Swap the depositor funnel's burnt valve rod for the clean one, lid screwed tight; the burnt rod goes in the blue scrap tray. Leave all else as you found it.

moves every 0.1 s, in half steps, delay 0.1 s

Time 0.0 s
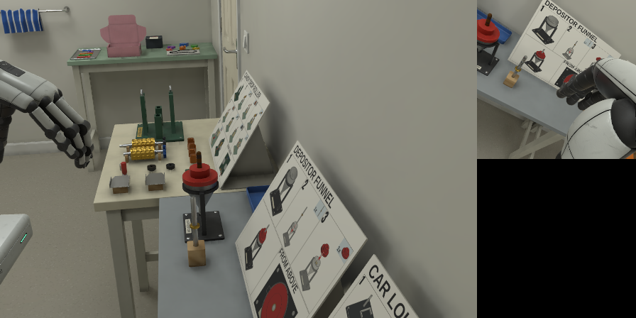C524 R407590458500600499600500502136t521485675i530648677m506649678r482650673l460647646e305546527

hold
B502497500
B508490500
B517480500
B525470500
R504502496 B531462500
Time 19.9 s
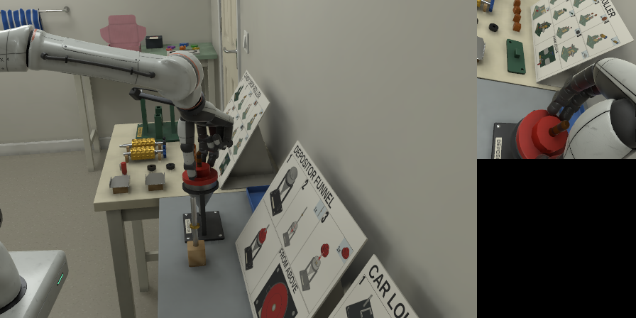C524 R474627525498600499542502591061t521525677i534608678m509608678r486557594l470556585e368546471

R498498498500558496500
R498500498500552496500
R498498498498550498500
R498498498498548498500
R498498500498548498500
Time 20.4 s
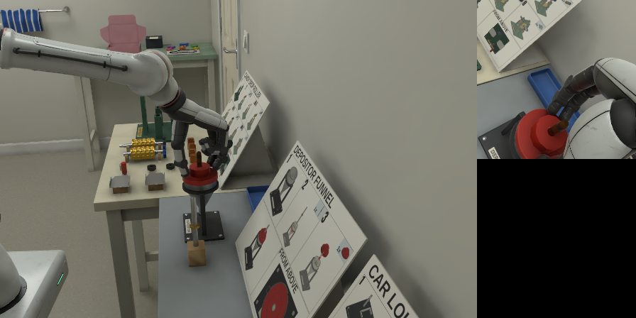C524 R475627525498600500582501557061t521525677i534608678m509608678r486557594l470556585e355545469

R498498500498546498500
R500498498498546498500
R500498498498546498500
R500498498498548498500
R500498498498552498500
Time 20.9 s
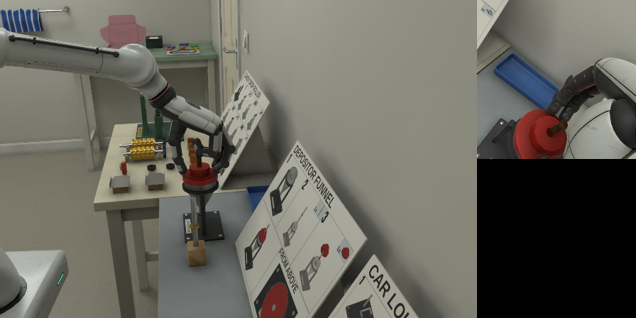C524 R474627526499600501599501516061t521525677i534608678m509608678r486557594l470556585e352545467

R500498498496560500500
R500496500496568500500
R500496500498576500500
R500498500498588500500
R500500502496594502500
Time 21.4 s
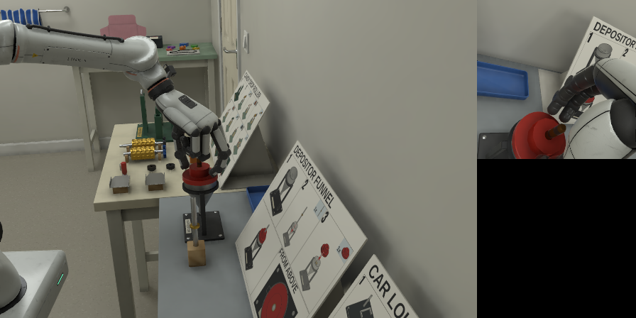C524 R475626526500600502592500462061t521525677i534608678m509608678r486557594l470556585e359545471

R500500504496596502500
R500500502496590504500t500504500i500496500m500496500
R498500502498578504500t500510500i500490500m500491500
R498502500498558504500t500512500i500488500m500488500
R500502498498530504500t500501500i500499500m500499500
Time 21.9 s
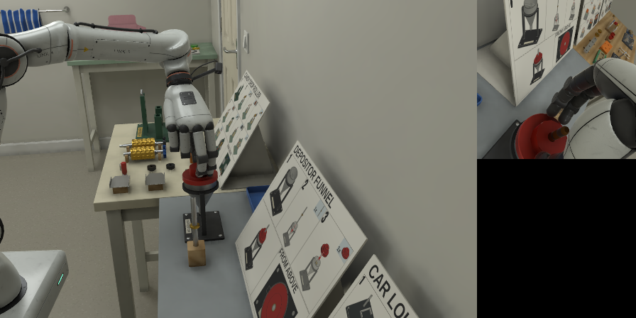C524 R475626526501600501528501404049t521530677i534601678m509602678r486557594l470556585e379550488

R500502494498502502500t501509498i499498499m500499499r500500498l500500498
R499500492498470500500t503522494i499493497m500494496r500500496l500500496
R500498494500442500500t504536489i498484495m499485494r500500496l501500496
R499498492500420500500i499488497m499488496r500500496l501501496
R499498490500406498500t501536489i499487497m500488497r500500496l501501496
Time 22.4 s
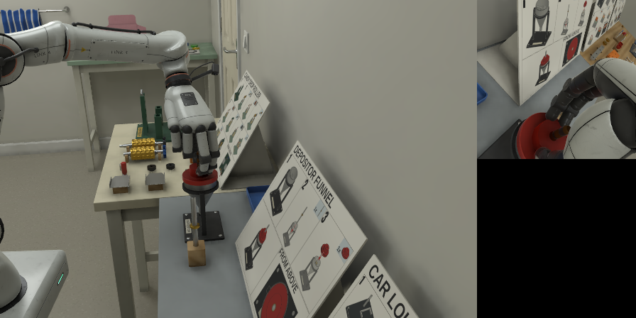C524 R475626527499600500548501412039t524534676i533594676m508595675r486557590l470556581e378550488

R499498490502400498500t499536489r500500496
R501500490502402498500t499536489r500501496l500501497
R501502490502414496500r499501496l500501497
R499502490502424496500r499501496l500501497
R499502490502430498500r499501496l500501497
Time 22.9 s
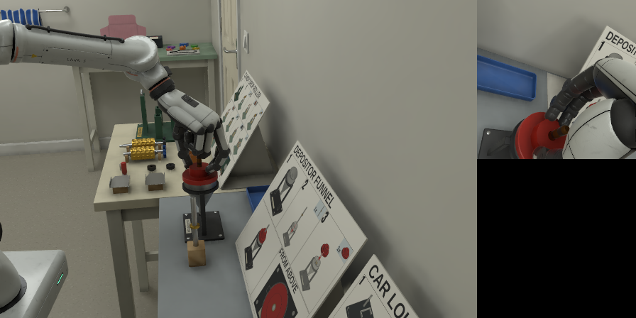C524 R475626527499600499598501480039t527534676i534593677m509594676r486558584l470558575e359545471

R501504490502438498500
R501504490504448498500
R499504490502452500500m499489496r500502499l500501499
R501504492502454500500
R502504494502452500500
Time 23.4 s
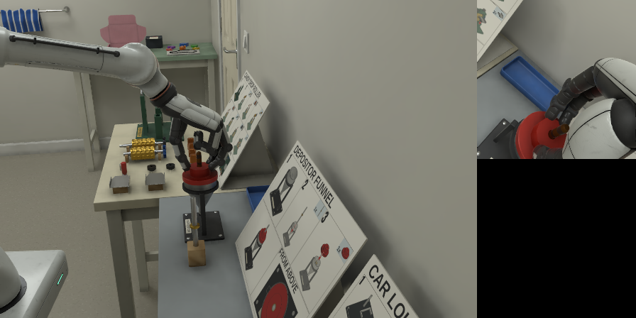C524 R474626527500600499595501532039t528535676i534595677m509595676r486559580l469559573e353545467

R502504494502452500500m500488496r500502499
R502504494502452500500
R502502494502452500500
R502502494502450500500
R502502496502446500500
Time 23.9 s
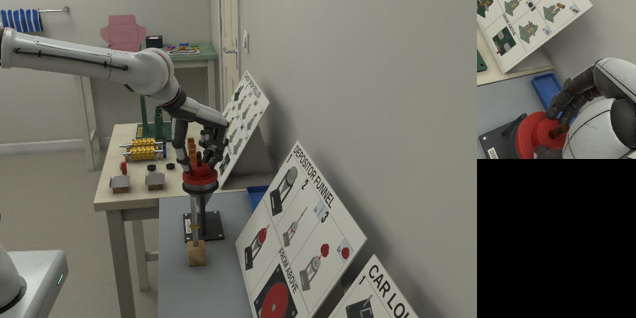C524 R474626526500600499572500570039t528535676i534595677m509596676r486561579l469560572e356545469

R502502496502440502500
R502502496502438502500
R502502496502430502500
R502502498502422500500
R500502498500416502500t499533490i498485496m499485495
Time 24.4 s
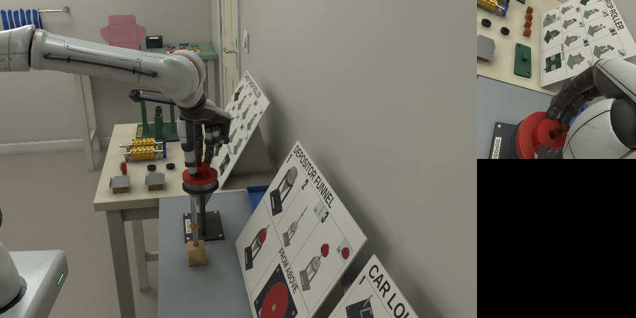C524 R474626526501600500519500598039t527536676i534595677m509596676r486561579l469560572e370546472

R500502498500410502500
R500502498500410504500
R500502498500420504500
R500502498500438504500t500523494i498489498m500490497
R500502498498466504500t500507499i500497499m500497499
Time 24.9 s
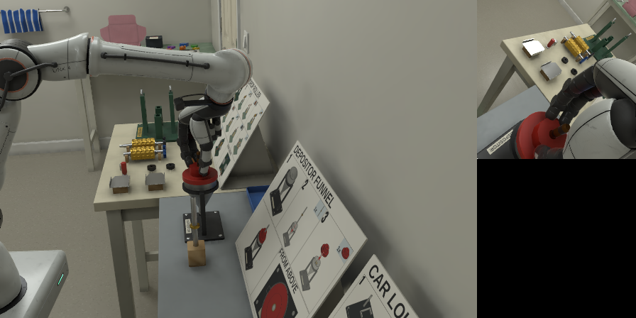C524 R474627526501600501445500583039t526536676i534595677m509596676r486561579l469560572e393553477

R500502498t500499500i500501500m500501500
R500502498498498502500t500499500m500501500
Rt499498500i500501500m500502500
Rt499498500i500502500m500502500
Rt498493500i500507500m500506500r500499502l500499502
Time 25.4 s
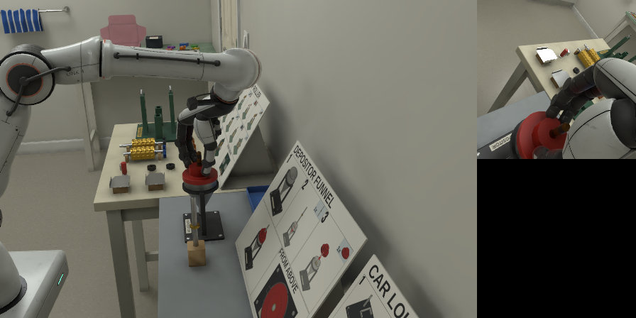C524 R474627526500600500437500577044t527533676i534598677m509599677r486561579l469560572e398556479

Rt497492500i500511500m500509500r500498506l501497504
Rt496494501i500508501m500507501r500498505l501497508
R498498498500510500500i500503500m500503501r500498509l501499505
R498498498500534500500t498499500r500500505l500499503
R498498498500558500500i500499500r499501505l500500502
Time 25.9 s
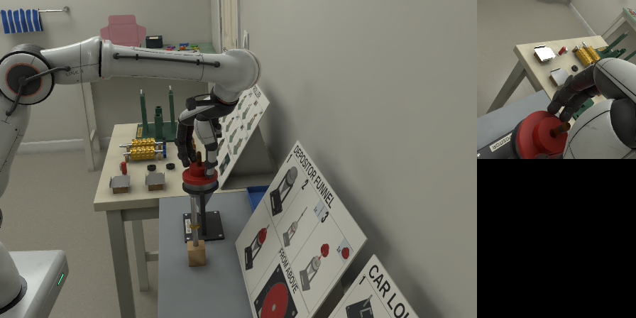C524 R474627526499600499442500581061t522525677i534608678m509608678r486558588l469557579e398556479

R496496498500576498500r500500503l500500502
R496496498502586498500t499500500r500500503l501500502
R498496496502588498500r500499502l501500502
R500496496502586496500r500499502l501500502
R498496498500578496500l500500502
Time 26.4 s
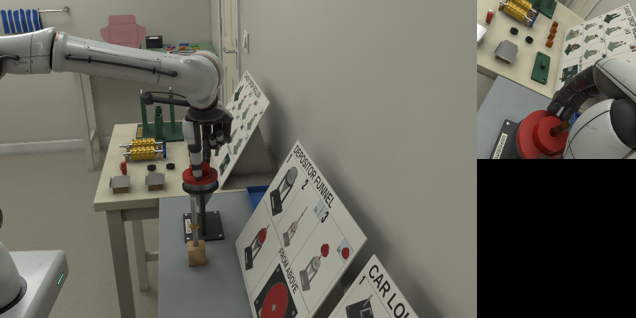C524 R474627526498600499513501599061t521525676i534607678m509607678r486558593l470556582e378548473

R496496498500570496500l500499502
R498498500500564496500
R498498500500560496500
R498498498500554496500l501500500
R498498496498550496500
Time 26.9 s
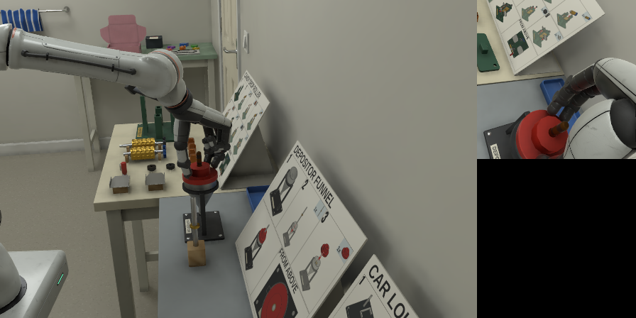C524 R474627526498600500569501572061t521525676i534607678m509607678r486557594l469555585e359545470

R498498498498548498500
R498498500498548498500
R500498498498546498500
R500498498498546498500
R500498498498546498500
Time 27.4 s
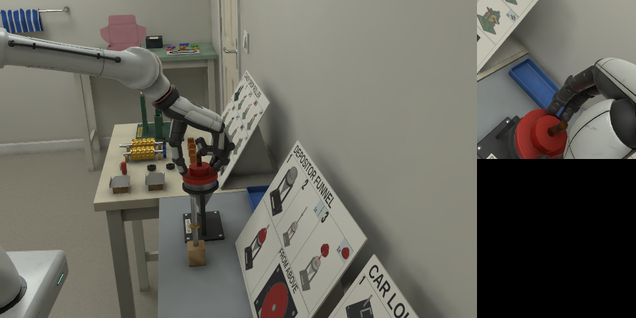C524 R474626526499600501594501534061t521525676i534607678m509607678r486557594l470555584e352545467

R500498498498548498500
R500498498498554500500
R500496498498560500500
R502496500496564498500t500502500i500498500m500499500
R500498500496562500500t500507500i500493500m500493500
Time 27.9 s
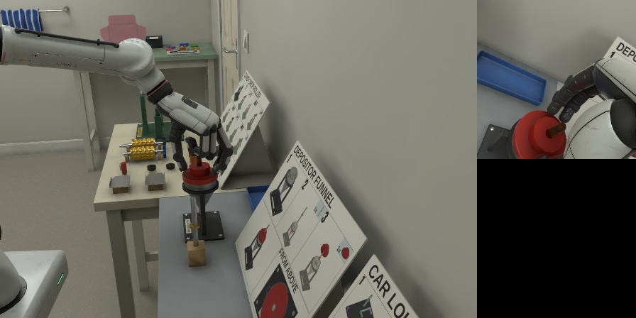C524 R475626526500600502599500484061t521525677i534607678m509607678r486557594l470555584e354545468

R500500500496560500500t500512500i500488500m500488500
R500500498498540500500t500511500m500489500
R502500498t501505499i499500499m500501499r500500499l500500499
R504500498498482502500t503516496i499498498m500499498r500500496l500501497
R504502498498454502500t505530492i498491497m500493496l501500496
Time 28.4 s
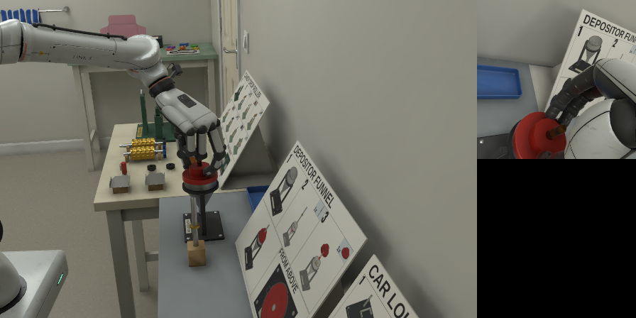C524 R475626526500600501588500452046t519531677i533598677m509598677r486557593l470555584e362545474

R502500496500440500500t505535490i499488497m500488496r500500496l501501496
R504500496502436498500t504537489i498484496m500487496r500500496l501501496
R504500496502436498500i498483496r500500496
R502500498502440498500r500501496l500501497
R502500498502446498500r500501496l500501497
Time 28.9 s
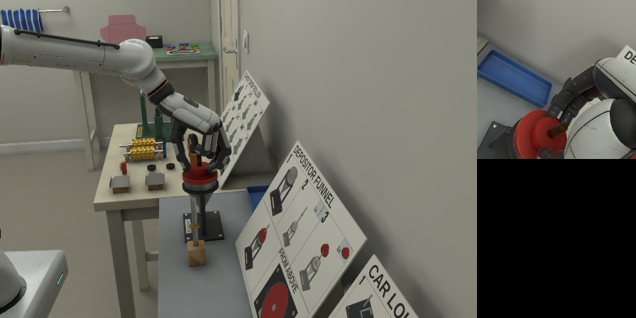C524 R475626526499600499600501506040t521534676i533597677m509595676r486557587l470557578e354545468

R500500498502450500500r499501496l500501497
R500502498502452500500
R500502498504452500500r499501497l500501497
R498500500502452500500
R498500500502452500500
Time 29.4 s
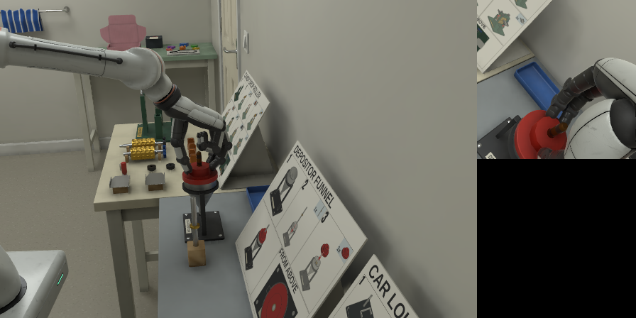C524 R475626526500600500587500550040t521535676i533597677m509595676r486559581l469559573e353545468

R498500500502450500500t503535490r500502498
R498500500504450500500
R498500500504446500500
R498500500502442502500
R498500500502438502500
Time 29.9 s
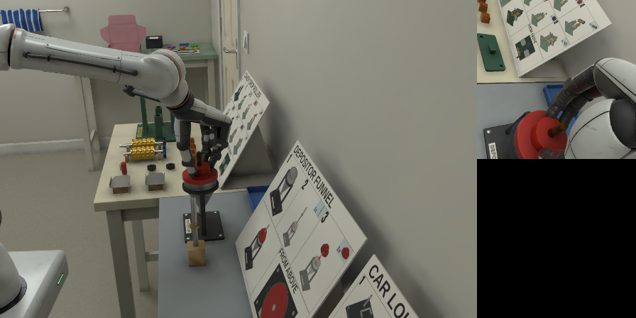C524 R475626526501600500558500582040t519535676i533598677m509596676r486560579l469559572e360545470

R496500500502430502500
R496500500500422502500
R496500500500418502500
R494498498502412502500
R494498498500412502500t507533490i498481495m499486495r500501500
